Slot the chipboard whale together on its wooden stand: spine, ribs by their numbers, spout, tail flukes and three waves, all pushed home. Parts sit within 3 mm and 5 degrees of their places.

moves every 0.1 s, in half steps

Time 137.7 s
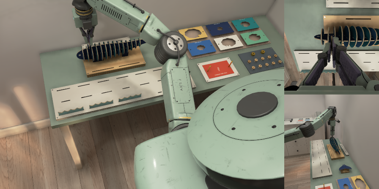C558 R462703441501600500595499531003e539667401

R500514500
R502510501
hold
hold
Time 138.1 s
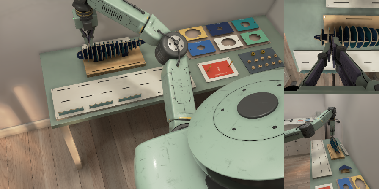C558 R462705440501600501595499532003e540667401

R501508503498500499540
R501506503498500499540
R500502500500500500540
R499490497502500501540
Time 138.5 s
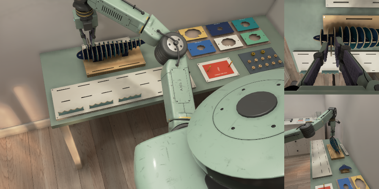C558 R462705441501600500595499531020e540668402

R500472500500500500540
R504456502501504498539e491472491
R523442508501528498500e504462488
R550436518500556500500e525462488
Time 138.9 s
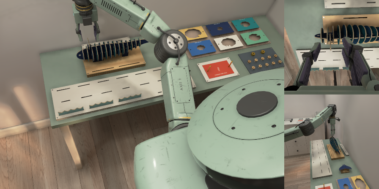C558 R463699441501600501596499528051e539663400

R577448530500576500500e546470491
R595464535500584500500e562478495
R606476539500588500500e571484495
R606484539500586500500e570488492
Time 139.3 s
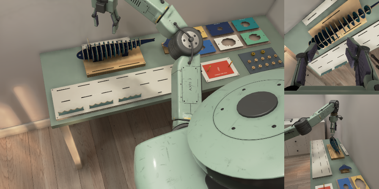C558 R483688448501600500593499464068e551657399

R608494540500588500500e568492491
R606500539500586500500e565494489
R608506540500586500500e560496489
R604510538501584498500e557500487
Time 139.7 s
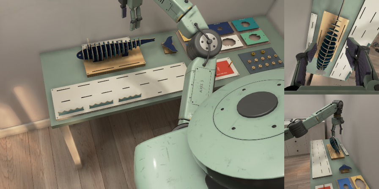C558 R506688457500600500553500415068e566656396

R606520539501588498500e554504488
R604528538500588500500e552508487
R603538537500588500500e549514490
R596544536500586500500e546518491
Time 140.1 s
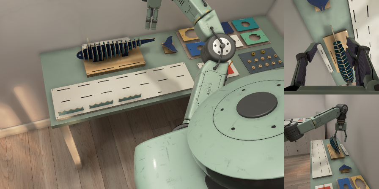C558 R526692464500600500498500400068e577658394

R591558533501586498500e542522493
R581568530501584498500e540526494
R573584525500586500500e539534496
R559592521500586500500e537540495
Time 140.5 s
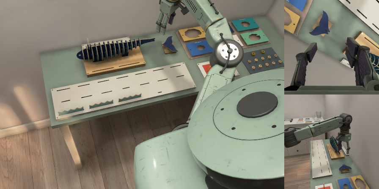C558 R545705471500600499439500421068e586664393

R542596516501582498500e528540499
R527594510503576499500e526536498
R512578504502556501500e519530499
R504558500500536500500
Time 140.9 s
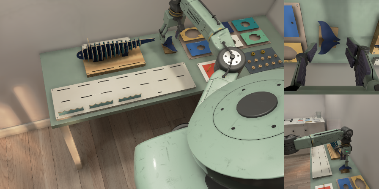C558 R553728474500600500404500472068e591672392

R500528500500516500500
R500508500
hold
hold
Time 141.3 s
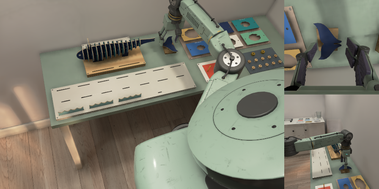C558 R553731474500600500402500479068e592673392

R502514501500498500500
R502526501500496500500
R500528500500496500500
R500518500
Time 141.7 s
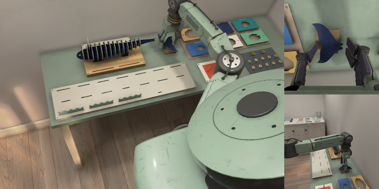C558 R553736474500600500403500477068e593676393

R500510500
hold
hold
hold
R500500500500500500478
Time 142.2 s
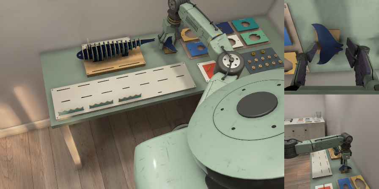C558 R553737474500600500403500477068e593676393

hold
hold
hold
hold
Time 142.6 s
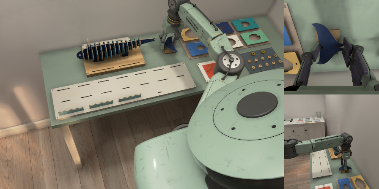C558 R553737474500600500403500477053e593676393

hold
hold
R500500500500500500493
R500492500
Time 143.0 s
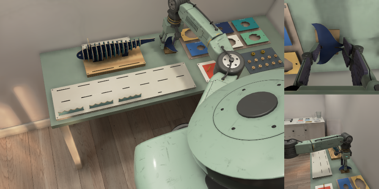C558 R553737474500600500403500477052e593676393

R500480500
R498458499500498500500
R495436497500496500500e491464495
R488420489500492500500e489454494
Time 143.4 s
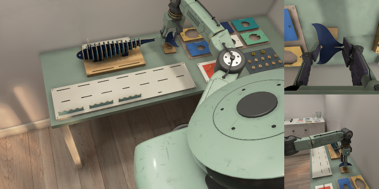C558 R553726474500600500403500475052e592672392

R473416479500490500500e490456493
R464440474500492500500e494468494
R464482474498494499500
R474510481
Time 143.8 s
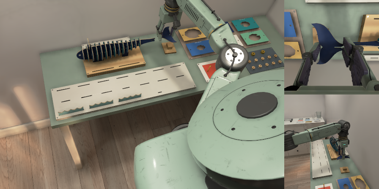C558 R546717468500600500405500469052e591665391

hold
hold
R500500500
hold
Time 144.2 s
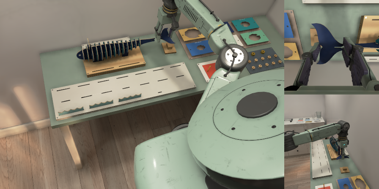C558 R545717468500600500405500469052e591666391

R492502498502498501500
R479504493502496501500
R471506491
R471506491
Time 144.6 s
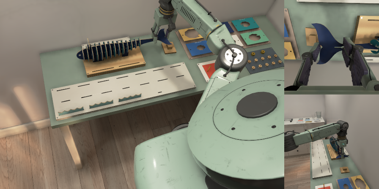C558 R540718466500600500405500467052e590666391

R473506490
R475504491
R474504493e492494502
R476502494
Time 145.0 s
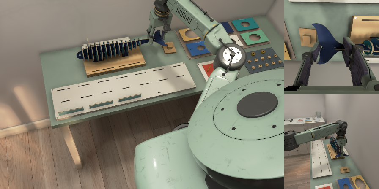C558 R536719465500600500405500467052e589666392

R477502492
R477502492
R474502493
R480502494
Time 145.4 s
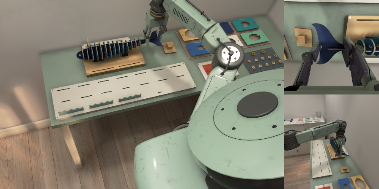C558 R532719464500600501405500468052e588666393

R487502495
R492502498
hold
hold
hold
R500500500500500500500
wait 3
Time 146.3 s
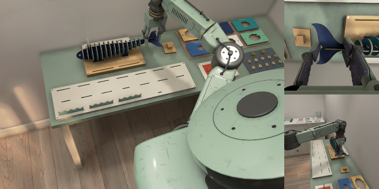C558 R531719463500600501405500468052e587666393

R500500500500500500513
hold
hold
R500500500
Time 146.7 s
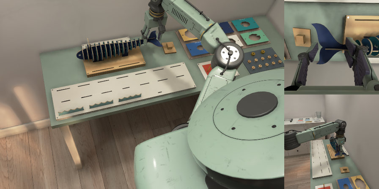C558 R531719463500600501405500468065e587666393

hold
hold
R500492500
R500468500499500502500
R498458499
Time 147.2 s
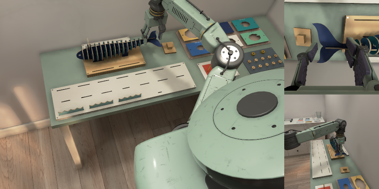C558 R531716463500600500405500468065e587665393

R500472500
R499492502
hold
hold
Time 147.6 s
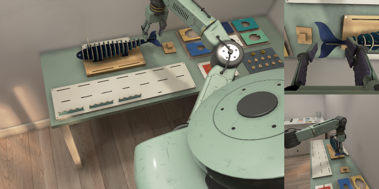C558 R531713463499600500405500467065e586664393

R484484471503500499540
R465468438506500501540e524470477
R448474411508500502540e532466470
R440496397507500504540e532492479
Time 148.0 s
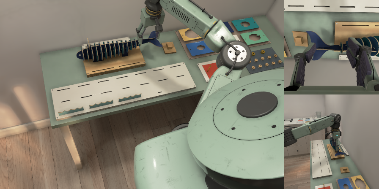C558 R524708452499600504405500468077e590659388

R436514395507500504534e528516490
R435520392505500503500e516512495
R434524390505500503500e507498495
R434528390507500504500e499512506
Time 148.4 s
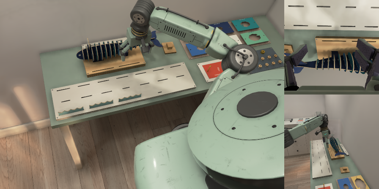C558 R510712429497599510405501468111e594660386

R435532392507500504500e491526518
R435534397507500504500
R434536394505500503500
R436536395505500503500
